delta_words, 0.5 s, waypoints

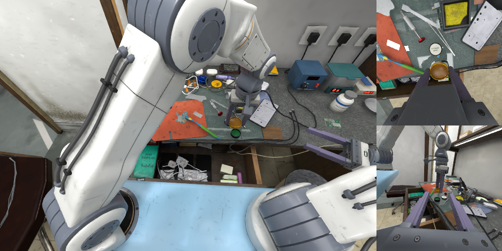R 365 439 265, -88 0 47, 47 -1 88, 52. L 172 497 372, 0 100 0, 100 0 -10, 47. Camera 566, 0 81 58, 100 0 0

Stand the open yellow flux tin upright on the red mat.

R right 0 L left 157 down 5 away 5 tipaway 0 close 9
